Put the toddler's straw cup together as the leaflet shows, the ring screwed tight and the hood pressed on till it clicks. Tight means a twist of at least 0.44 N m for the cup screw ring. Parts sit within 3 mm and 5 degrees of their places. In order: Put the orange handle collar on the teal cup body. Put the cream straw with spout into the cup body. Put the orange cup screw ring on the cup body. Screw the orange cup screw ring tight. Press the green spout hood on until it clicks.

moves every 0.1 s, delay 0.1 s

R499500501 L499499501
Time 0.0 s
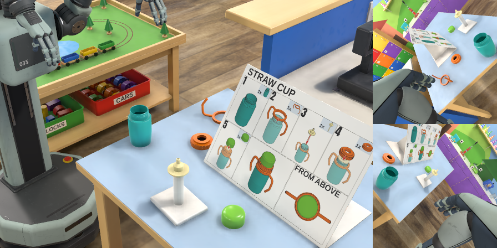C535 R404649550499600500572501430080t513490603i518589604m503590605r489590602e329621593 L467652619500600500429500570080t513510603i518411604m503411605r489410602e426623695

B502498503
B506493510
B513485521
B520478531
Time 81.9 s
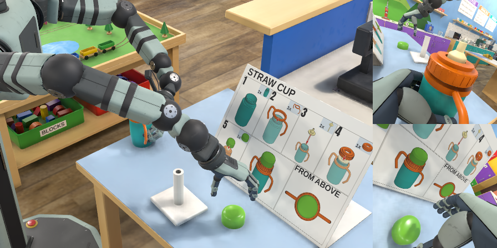C535 R523702469499600500600501504075t512496604i517583605m504583605r490584602e433626477 L463709551422537450446500584059t512495604i517424605m503423605r490423602e444660646

R499499501500500500500
hold
R498499501
hold
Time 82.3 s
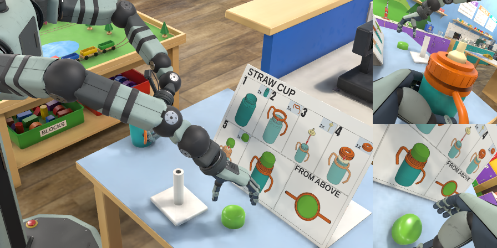C535 R524702469499600500600501504075t512496604i517583605m504583605r490584602e433626477 L463709551422537450446500584059t512495604i517424605m503423605r490423602e444660646

Ri500499500m500499500
R499507502
R501518504
R501527504
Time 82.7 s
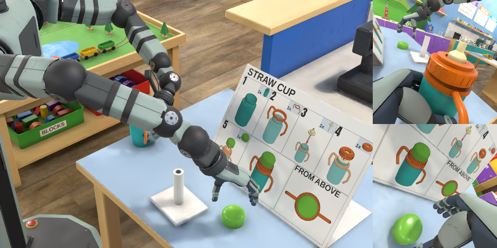C535 R524705469499600500600501504074t512496604i517582605m504583605r490584602e434629478 L463709551422537450446500584059t512495604i517424605m503423605r490423602e444660646

R501530503499500499500
R499528502
R498520501
R498511501
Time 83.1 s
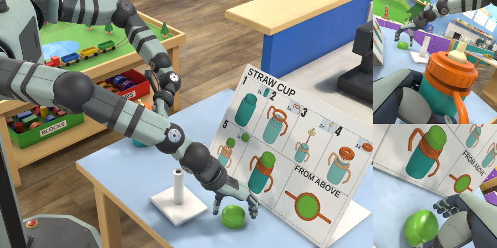C535 R524717470500600500600500504074t512496604i517582605m504583605r490584602e436637479 L463709551422537450446500584059t512495604i517424605m503423605r490423602e445660646

hold
Lt503460491r500507500
hold
R498499501
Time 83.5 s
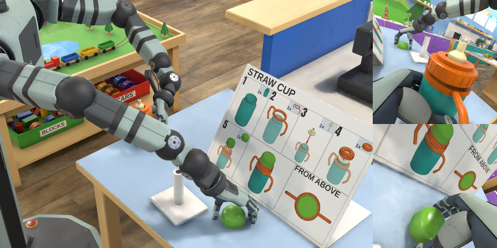C535 R524719470500600500600500504074t512496604i517582605m504583605r490584602e436638479 L463709551422537450446500584059t512496604i517424605m503423605r489423602e444660646

hold
hold
R498498502
hold
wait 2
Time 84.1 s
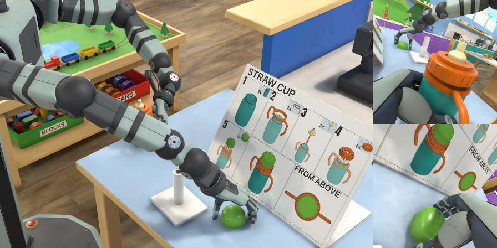C535 R524719470500600500600500504072t512497604i517582605m504582605r490583602e436637479 L463709551422537450446500584059t512496604i517424605m503423605r489423602e444660646

Rt500503500i500498500m500498500r500497500
Rt500506500i500495500m500495500r500494500
Rt500506500r500494500
Rt500506500i500496500m500495500r500494500
Rt500506500i500496500m500495500r500494500
Rt500506500i500496500m500495500r500494500
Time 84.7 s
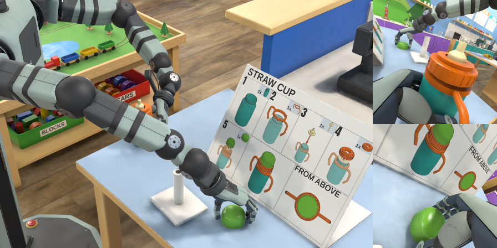C535 R524719470500600500600500504059t512504604i517576605m504576605r490575602e436637479 L463709551422537450446500584059t512496604i517424605m503423605r489423602e444660646

Rt500505500i500496500m500495500r500494500
Rt501500500i500495500m500495500r500495500
Rt500503500i500499500m500499500r500498500
Rt500509500i500498500
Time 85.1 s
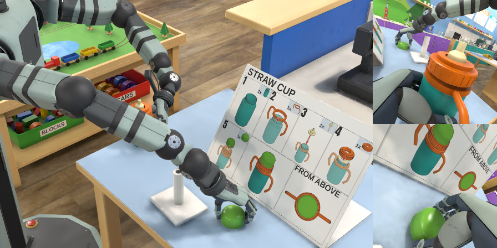C535 R524719470500600500600500504054t513505604i517573605m504572605r490569602e436637479 L463709551422537450446500584059t512496604i517424605m503423605r489423602e444660646

Rt500515499i500496500m500499499
Ri500494500m500497499
R498495501t501513499i500491500m500494499r500499500
R498484501m500493500r500498500
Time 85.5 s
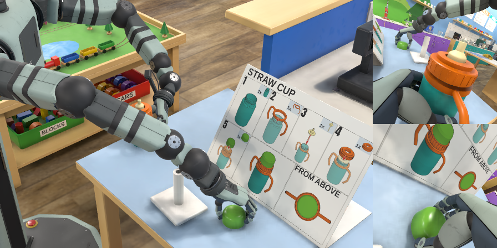C535 R524718470500600500600500504051t513510604i518573605m504573605r490569602e436637479 L463709551422537450446500584059t512496604i517424605m503423605r489423602e444660646

R497471502i500491500
R492461507500502500500e493472495
R486457515500504500500e488465493
R480459525500504500500e485461496
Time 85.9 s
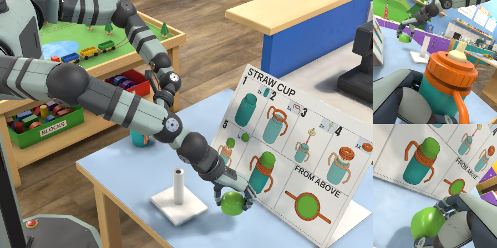C535 R522704474500600500600500501050t513509604i518572606m504572605r490567602e432624476 L463709551422537450446500584059t512496604i517424605m503423605r489423602e444660646

R475463532500504500500e484462499
R472467535500505500500
R471469538500505501500
R470473539500505501500
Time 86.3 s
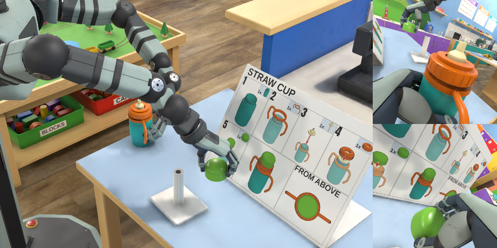C535 R511690488501600500600499495050t513509604i518572606m504572605r490567602e424608476 L463709551422537450446500584059t512496604i517424605m503423605r489423602e444660646

R470474540500504500500
R469476540500504500500
R469477541500505501500
R468478541500505501500
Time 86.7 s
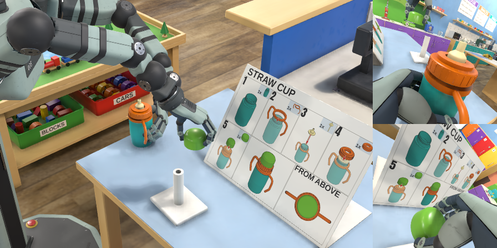C535 R498679505501600500599499488050t513509604i518572606m504572605r490567602e418597480 L463709551422537450446500584059t512496604i517424605m503423605r489423602e445660646

R469479541500504501500
R468481542500504500500t500513499
R468482543500505500500e495483525
R467483542501505501500e495484527
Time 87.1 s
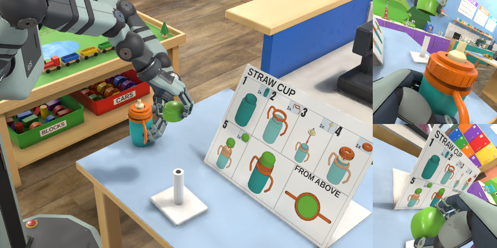C535 R485671523501600499598499481050t513509604i518572606m504572605r490567602e414587490 L463709551422537450446500584059t512496604i517424605m503423605r489423602e445660646

R467485543501505501500e493483531
R467488543500504500500 L499499500
R467491543500504500500 Lt501459491i501523499
R467497542500505501500
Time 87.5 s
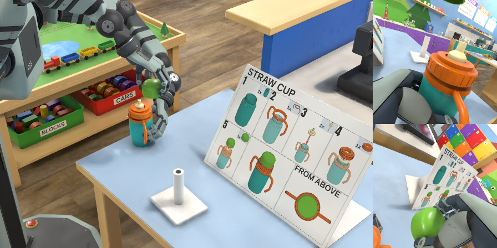C535 R471665541501600500597499475050t513509605i518572606m504572605r490567602e410580504 L463709551422537450446500584059t512496604i517424605m503423605r489423602e445660646

R471505537500504501500
R480514525500503500500
R489517512501502500500
R496511504
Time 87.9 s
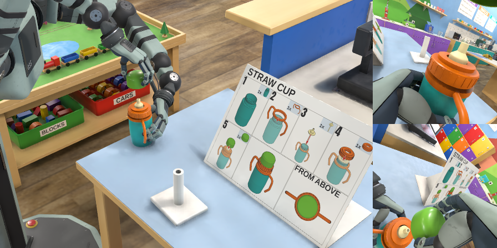C535 R462670553500600500595500470050t513509605i518572606m504572605r490567602e411580517 L463709551422537450446500584059t511496604i518425606m503423605r489423602e445660646

hold
R498499499500500500500 Lt503459490i499522498
hold
R499502499t500519497i499489499m500493499
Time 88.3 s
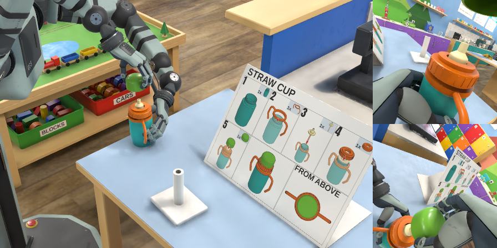C535 R462671553500600500595500470050t513509605i518572606m504572605r490567602e411580517 L463709551422537450446500584059t511496604i518425606m503423605r489423602e445660646

R502511498499500500500t501531493i499482498m500490498
R504520498498500499500t503538488i499478496m500487497
R502526500495500497500 Lt504459490
R499528502493500495500t503537488i500476496m501485497r500497500
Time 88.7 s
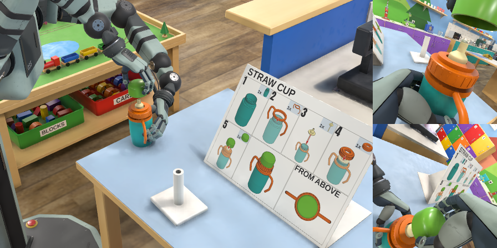C535 R463679552502600496595497470046t512512604i517571605m503572605r490567602e415583523 L463709551422537450446500584059t512496604i518425606m503423605r489423602e445660646

R497523502494500495500r500494500
R497516502496500496500
R498509500498500498500
R499505498
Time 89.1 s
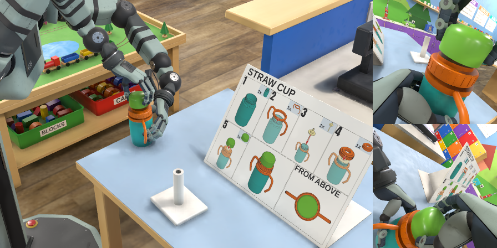C535 R463686553507599489595490470047t512511605i518571605m504572605r489566602e418587533 L463709551422537450446500584059t512496604i518424606m503423605r489423602e445660646

R501502496
R502501495502500502500
R502500495507500505500e509501474
R501500496509500506500e510502468
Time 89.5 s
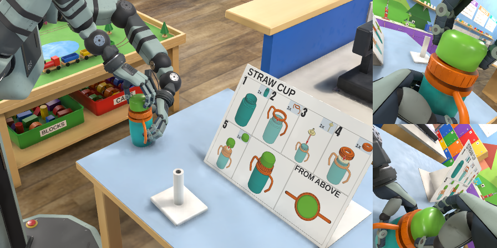C535 R464687552504600494595495470049t513510605i519571605m504572605r489565602e420588528 L463709551422537450446500584059t513496604i518424605m503423605r489423602e445660646

R500500497506500504500t503540487r501495499
R499500498
hold
hold
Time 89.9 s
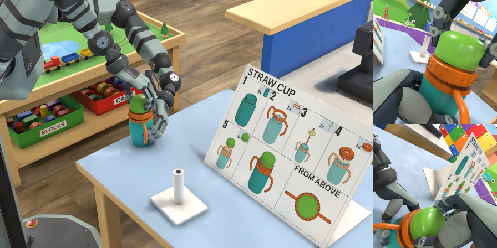C535 R464687552500600499595500470050t513509605i519571605m504572605r490565602e421588523 L463709551422537450446500584059t513496604i518424605m503423605r489423602e445660646

R499500500
R499503500501500500500
R499505500
R499507500
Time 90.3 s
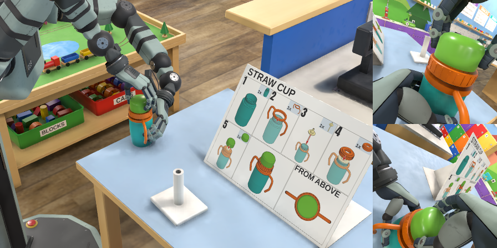C535 R464688552500600500595500470050t513509605i519571605m504572605r490565602e422588523 L463709551422537450446500584059t513496604i518424605m503423605r489423602e445660646

R499508499
R499508499
hold
R499508499t503541487m500487498r500495500
R499509499
hold
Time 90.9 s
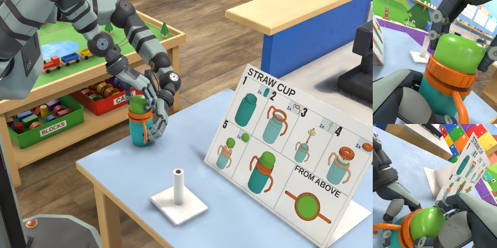C535 R464689552501600500595499469050t513508604i519571605m503571605r489564602e422589523 L463709551422538450446500584059t512495604i518424605m503423605r489423602e445660646

hold
Rr501497499
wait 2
R499504498t502528495i499485499m500491499r500497500 Lt502472497i500515500m500508500r501504500
R499500498t500507500i500496500m500498500r500499500 Lt500493500i500504500m500502500r500501500
R499500499t500499500i500501500m500501500r500501500 Lt500501500i500499500m500499500r500499500
R498500499
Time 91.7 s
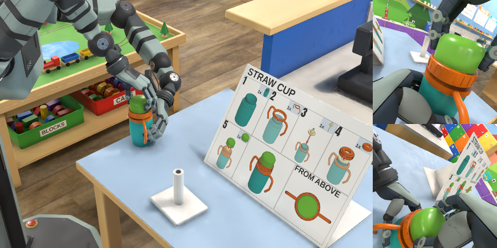C535 R464688552500600500595500470052t513506605i519571605m503571605r489565602e422589523 L463709551422537450446500584061t512497604i517423605m503423605r489422602e445660646

Rt500501500i500501500m500501500 Li500499500m500499500r500499500
Rt500501500i500501500m500501500r500502500 Lt500499500i500499500m500499500r500499500
Rt500498500i500503500m500504500r500504500 Lt500502500i500497500m500496500r500496500
R499498499t500493499i499508500m500507500r500510500 L501499500t501507500i500495501m500493500r500493500
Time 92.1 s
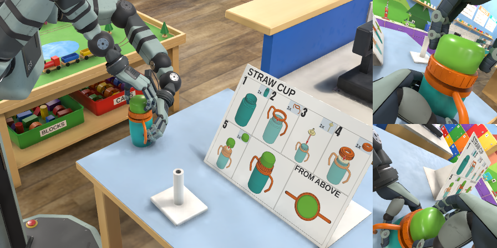C535 R464688552500600500595500470055t513505604i519573605m503573605r489567602e422589523 L463709551422537450446500584065t512498604i517421605m503421605r489421602e445660646

R499488499t500491499i499510500m500509500r500512500 L508497504t501510500i500493500m501491500r500491500
R499475500t500494500i499507500m500507500r500510500 L517495509i500493499m501493500r500493500
R498465500t499498501i500501500m500503500 L523493512t500503500
R498460499i500498500 L526492513
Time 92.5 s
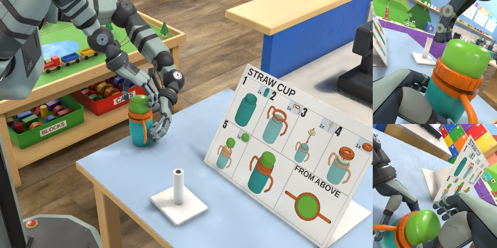C535 R464681552500600500595500470073t513497604i518583605m503583605r489579602e416584520 L468708554422537450446500584080t513508604i517413605m503411606r489411602e445659645

R499456499t500501500i500497500m500498500 L527492513t500499500i500499500m500501500r500501500
R499453499t500501500 L528491515i500501500m500502500r500502500
R499460500t500501500m500498500 L523483522m500503499r500503500
R499472500 L515474528
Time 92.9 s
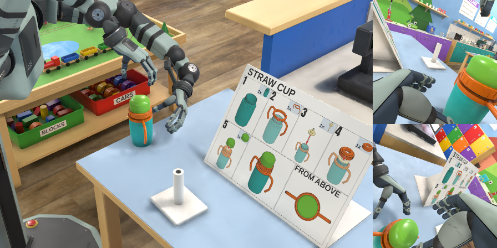C535 R464663552500600500595500470070t512498604i518580606m503581605r489580602e406577514 L480704560422537450446500584080t513508604i517414605m503412605r489412602e447657642

R499485500 L506467533m500501500
R499494500 L498466533
L494471526
L494479518
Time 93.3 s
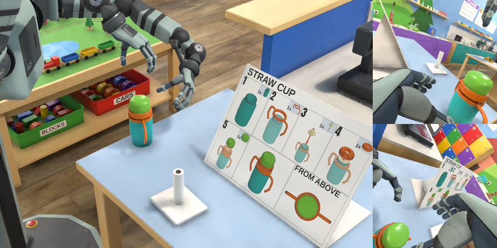C535 R464657552500600500595500470069t512498605i518580606m503580605r489580602e404576513 L483691574422538450446500584080t513508604i517414605m504414605r489414602e444648652

L496489509
hold
hold
hold
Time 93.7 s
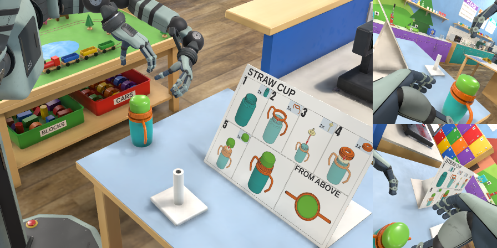C535 R464657552500600500595500470069t512498605i518580606m503580605r489580602e404576514 L482687578422538450446500584080t513507604i517414605m504414605r489414602e443646655

hold
hold
R498500499
R499500498 L498499498
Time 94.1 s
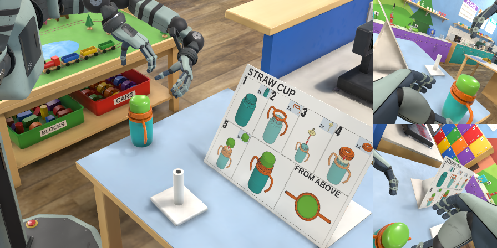C535 R464657552500600499595500470069t512498605i518580606m503580605r489580602e404576514 L482687577422538450446500584080t513507604i517414605m504414605r489414602e443646655

hold
hold
hold
hold
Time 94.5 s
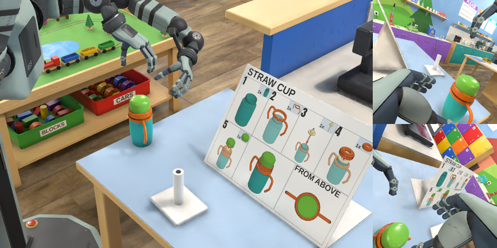C535 R464657552500600500595500470069t512498605i518580606m503580605r489580602e404576513 L482687577422537450446500584080t513507604i517414605m504414605r489414602e443646655

hold
hold
hold
hold
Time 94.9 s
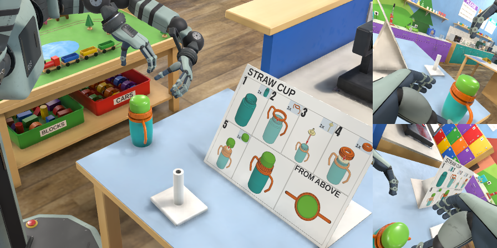C535 R464657552500600500595500470069t512498605i518580606m503580605r489580602e404576513 L482687577422538450446500584080t513507604i517414605m504414605r489414602e443646655

hold
hold
hold
hold
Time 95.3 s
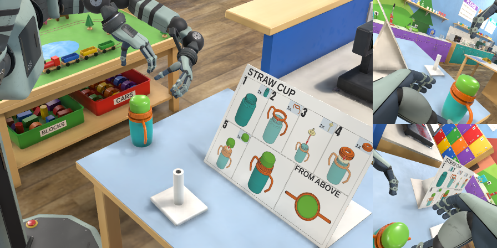C535 R464657552500600500595500470069t512498605i518580606m503580605r489580602e404576513 L482687577422538450446500584080t513507604i517414605m504414605r489414602e443646655

done
